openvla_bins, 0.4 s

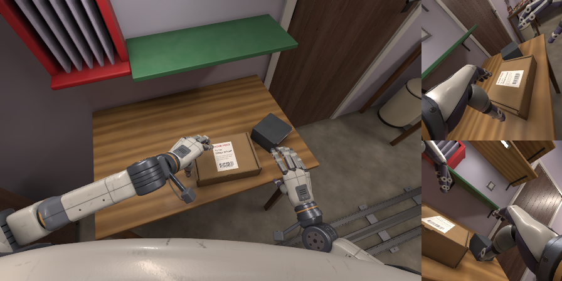R 206 84 647, -23 -39 89, -15 -89 -43, 96, tips 15 -12 123, 21 106 124, 4 106 125, -13 107 121, -28 104 102. L -36 61 653, 19 30 94, -58 80 -14, 96, tips 13 12 123, 22 -103 125, 4 -104 126, -12 -102 123, -29 -98 105. Base. Head 3 57. Camera 731, 0 -55 -84

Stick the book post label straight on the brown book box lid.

128 128 128 128 128 128 255 128 128 128 128 128 128 128 128 128 128 128 128 128 128 128 93 118 111 149 136 108 255 129 127 128 128 128 128 128 128 128 128 126 127 128 126 127 128 128 128 128 128
